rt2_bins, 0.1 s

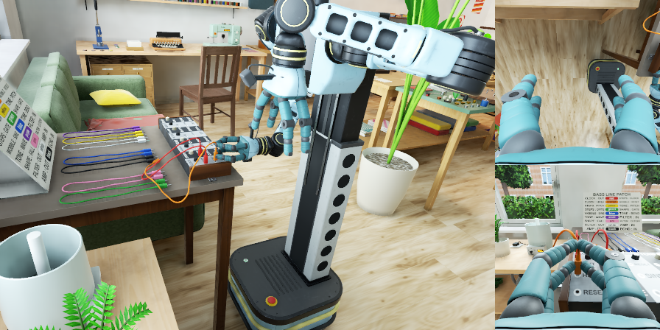R 340 -10 87, 100 1 4, 1 -100 1, 0, tips 19 -6 132, 19 7 132, -19 11 131, -19 -10 131. L 367 363 291, 0 0 -100, 0 -100 0, 112, tips 19 66 131, 19 -66 131, -19 -66 131, -19 66 131. Base. Camera 699 867 525, -42 -79 -46, -90 43 8

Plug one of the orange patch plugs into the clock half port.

0 128 128 128 128 128 128 255 128 128 128 128 128 128 128 128 128 128 128 128 128 128 128 128 128 128 0 128 128 128 128 128 128 128 128 128 128 128 128 128 128 128
